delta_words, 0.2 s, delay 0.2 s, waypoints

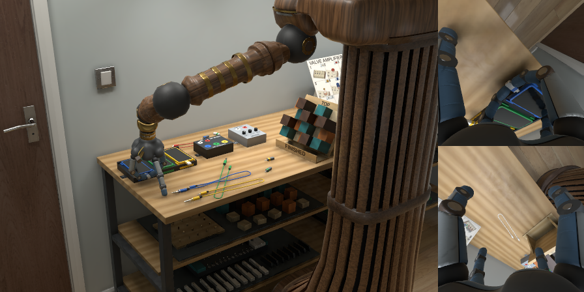R 671 654 2333, 0 100 0, -83 0 -55, 195, tips 0 -110 179, 109 0 179, 0 109 179, -109 0 179. L -285 915 1836, -7 99 11, -83 0 -56, 12, tips 0 15 162, 133 0 167, 1 -16 163, -133 0 167. Base. Camera 938, 0 39 92, 100 1 0

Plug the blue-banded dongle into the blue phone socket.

R right 0i500500500m500500500r500500500 L left 2 away 2 tipaway 0 close 12t500476477i492500505m499535464r507500505 B500500500
